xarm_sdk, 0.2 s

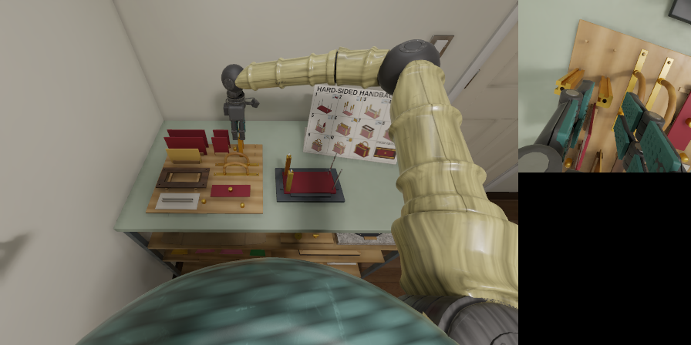R 817 -50 150, 0 1 -100, -99 17 0, 36. Base. Head -10 51. Camera 125 -14 731, 62 -11 -78, -17 -99 0
arm.set_servo_cartesian([817.0, -49.6, 150.0, 179.9, 0.3, -99.8])
arm.set_gripper_position(277)
base.move(0.0, 0.0, 0.0)
head.move(-9.9, 50.9)

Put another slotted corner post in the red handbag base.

arm.set_servo_cartesian([817.1, -49.9, 134.4, 179.8, -0.1, -100.2])
base.move(0.1, 0.0, 0.0)
